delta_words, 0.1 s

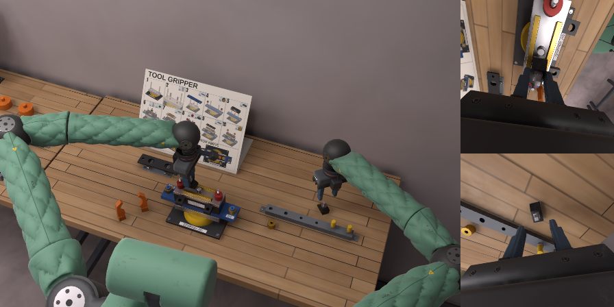R 335 1474 1166, -1 100 0, 95 1 32, 44. L -129 1389 1158, 0 100 1, -37 0 -93, 25. Base. Camera 1566, 0 74 68, 100 0 0

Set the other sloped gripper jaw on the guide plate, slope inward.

R left 1 down 12 tipaway 0 L left 2 up 1 tipaway 0 close 25 B500500499
